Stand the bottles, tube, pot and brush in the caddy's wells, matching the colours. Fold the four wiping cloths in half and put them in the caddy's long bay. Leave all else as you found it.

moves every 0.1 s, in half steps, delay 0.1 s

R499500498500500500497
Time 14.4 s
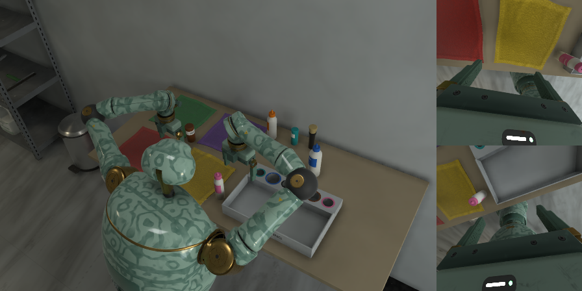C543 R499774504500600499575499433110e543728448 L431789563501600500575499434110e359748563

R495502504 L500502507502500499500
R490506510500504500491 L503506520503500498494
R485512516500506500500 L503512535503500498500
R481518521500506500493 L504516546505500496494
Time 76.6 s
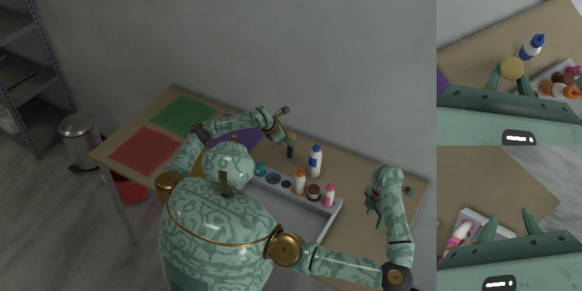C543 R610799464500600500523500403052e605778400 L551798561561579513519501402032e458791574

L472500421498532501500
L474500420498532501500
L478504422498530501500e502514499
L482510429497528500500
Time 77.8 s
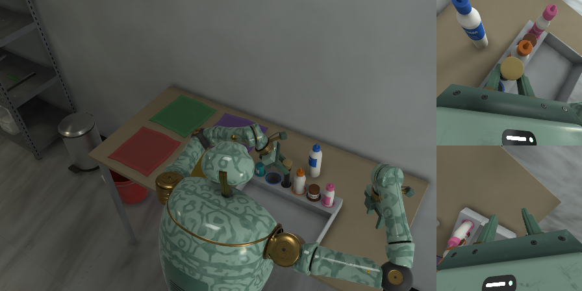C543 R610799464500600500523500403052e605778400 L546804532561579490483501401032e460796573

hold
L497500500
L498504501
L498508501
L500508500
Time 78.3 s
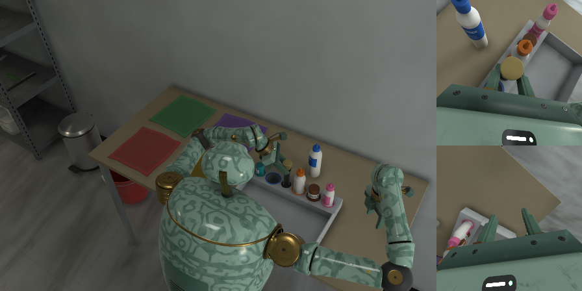C543 R610799464500600500523500403052e605778400 L546805532561579490483501401032e460797573

L499506498
L499506498
L499504498
L500502500
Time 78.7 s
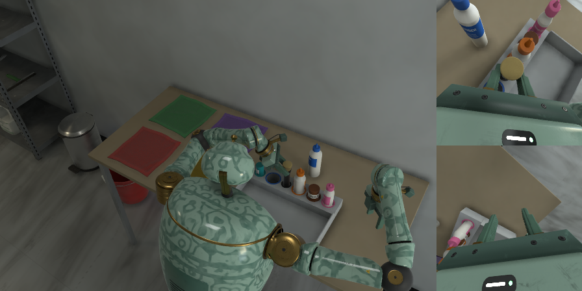C543 R610799464500600500523500403052e605778400 L546807532561579490483501401032e459799573

L498502501
hold
L499498498
hold
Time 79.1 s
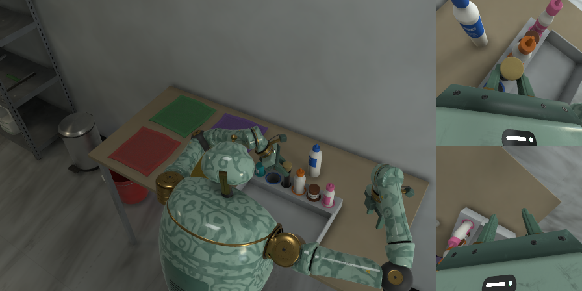C543 R610799464500600500523500403052e605778400 L546807532561579490483501401032e459799573

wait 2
L499504498
L499508498
L498510501
L498512501
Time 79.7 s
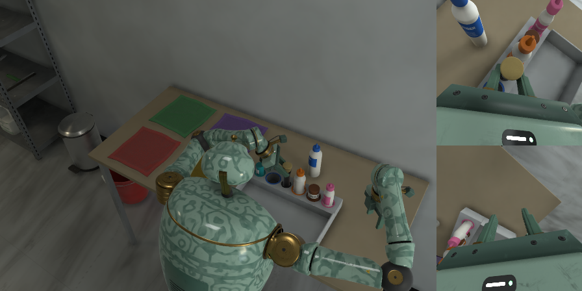C543 R610799464500600500523500403052e605778400 L546809532561579490483501401032e459800573

L499516498
L499518498
L499516498
L499514498
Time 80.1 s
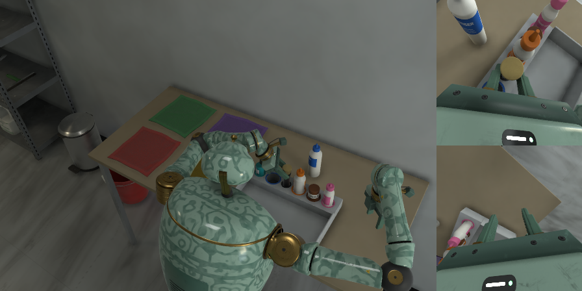C543 R610799464500600500523500403052e605778400 L546813532561579490483501401032e458803573

L499514498
L497512500e500518497
L497508500e500516497
L499506498e499506498
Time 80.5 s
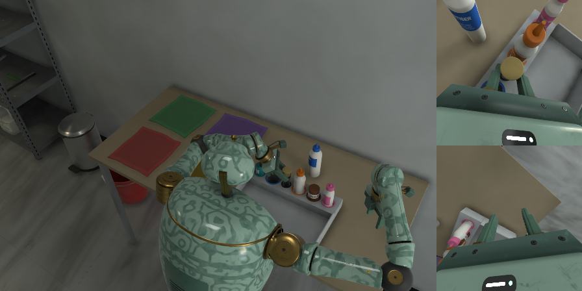C543 R610799464500600500523500403052e605778400 L546816532561579490483501401032e458806572

hold
hold
hold
L500502500498500501518
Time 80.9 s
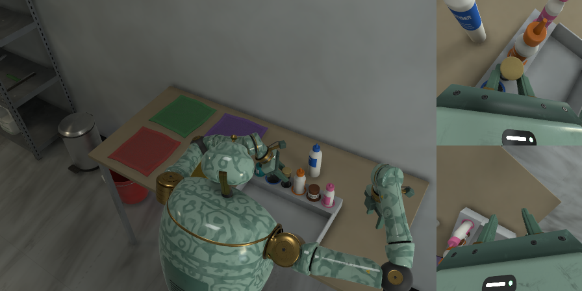C543 R610799464500600500523500403052e605778400 L546816532561578490483501401032e458806572

L500500500
hold
hold
L499498498
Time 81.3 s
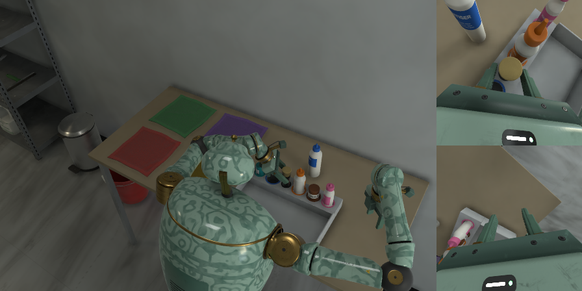C543 R610799464500600500523500403052e605778400 L546816532561579490483500401050e458806572

hold
hold
hold
hold
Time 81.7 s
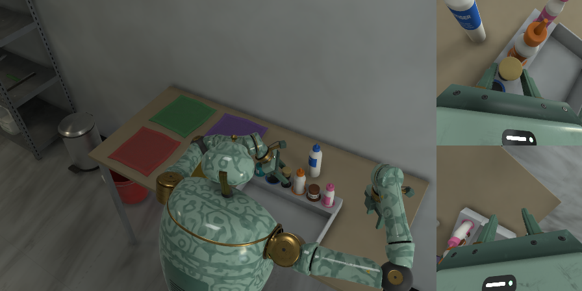C543 R610799464500600500523500403052e605778400 L546816532561579490483500401050e458806572

hold
hold
hold
R495496511502502499500 L493488500
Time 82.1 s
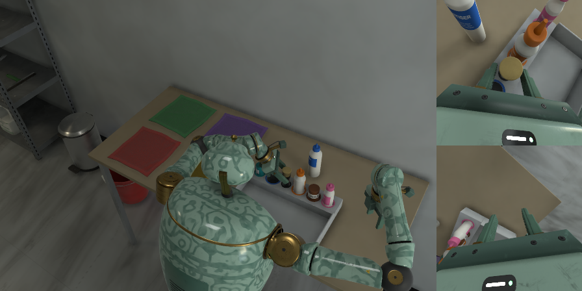C543 R610799464500600500523500403052e605778400 L546816532561579490483500401050e458806572

R492490526 L484478502
R487486539500504500500e506472532 L475466503
R484484549500506500500 L471458504
R480478561500506500500 L461454511501502502500
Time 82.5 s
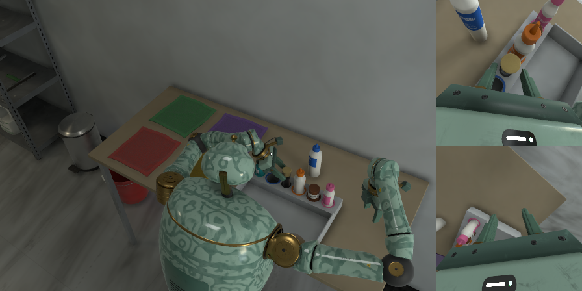C543 R608796472500600500520500402052e607773407 L541809533561579490484500401050e455801574

R476476572500506500500 L450454519501502504500
R475474580502508499500 L436470534501504509500
R474474583502508499503e501460576 L428488548503508515500e435480510
R473478584500508500500e497462577 L429498555506510518500e436488507
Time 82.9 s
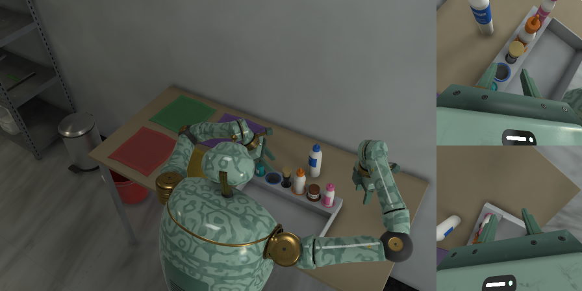C543 R603791489500600499515499401055e609764423 L528802540556582489480501402050e443794577

R473480584503508500500 L427504556506510518500e435488503
R471486586 L427506556506510518500e434490501
R468490585 L428506558506510518500
R465494585 L428506558506510518500
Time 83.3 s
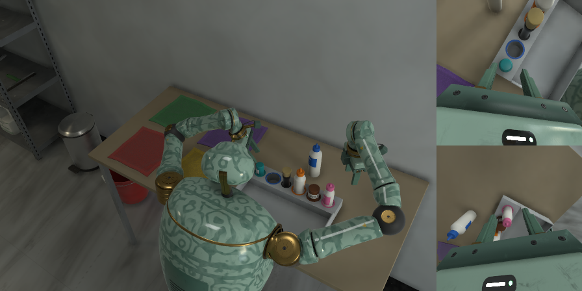C543 R596788508500600500511500401055e607759442 L512803553544589490472502404050e428791578

R465496585500498500500 L427506556506510518500
R465498585 L427506556506510518500
R465500585502498499500 L425506557506508518500
R465500585 L425504557506508518500
